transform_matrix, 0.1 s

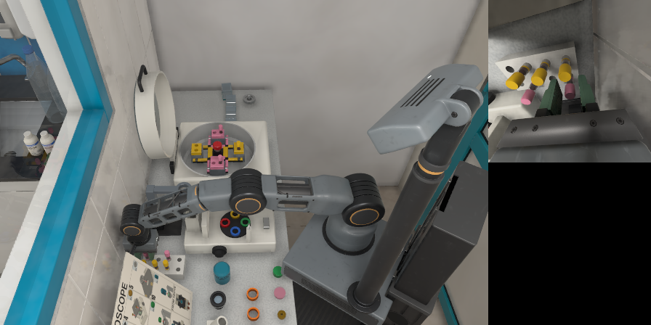R 567 374 78, 1 0 -100, 84 55 1, 30. Base. Camera -54 728 1228, 38 -55 -75, -83 -56 0
matrix: -0.549 0.836 0.006 0.567 0.836 0.549 0.001 0.374 -0.002 0.006 -1.000 0.078; gripper: 0.030
base: 0.000 0.000 0.000

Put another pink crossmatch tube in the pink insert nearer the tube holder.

matrix: -0.549 0.836 0.002 0.567 0.836 0.549 -0.001 0.374 -0.002 0.001 -1.000 0.077; gripper: 0.028
